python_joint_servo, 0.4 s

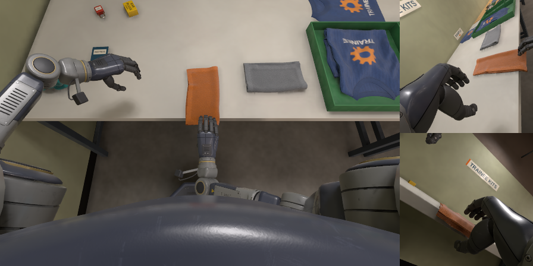R joints -84 -2 16 48 -109 -79 137, 394 -11 1, 86 0 -52, 52 0 86, 63, tips 15 8 124, 21 86 126, 4 86 125, -12 87 122, -28 89 109. L joints -102 -60 82 87 109 -46 -65, 491 238 163, 18 -26 -95, -55 77 -31, 50, tips 15 -15 124, 21 -79 125, 4 -80 125, -13 -79 122, -28 -82 109. Torso joints 686. Base. Head 0 69. Camera 88 2 720, 36 0 -93, 0 -100 0
right.servo_j([-1.475, -0.033, 0.279, 0.829, -1.906, -1.378, 2.398])
right.gripper.move(0.063)
right.move_thumb(0.015, 0.008, 0.124)
right.move_index(0.021, 0.086, 0.126)
right.move_middle(0.004, 0.086, 0.125)
right.move_ring(-0.012, 0.087, 0.122)
right.move_little(-0.028, 0.089, 0.109)
left.servo_j([-1.782, -1.053, 1.433, 1.514, 1.909, -0.807, -1.137])
left.gripper.move(0.050)
left.move_thumb(0.015, -0.015, 0.124)
left.move_index(0.021, -0.079, 0.125)
left.move_middle(0.004, -0.080, 0.125)
left.move_ring(-0.013, -0.079, 0.122)
left.move_little(-0.028, -0.082, 0.109)
torso.move(0.686)
base.move(0.000, 0.000, 0.000)
head.move(-0.001, 1.200)

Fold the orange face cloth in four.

right.servo_j([-1.387, 0.017, 0.361, 0.785, -2.047, -1.273, 2.441])
left.move_index(0.021, -0.080, 0.125)
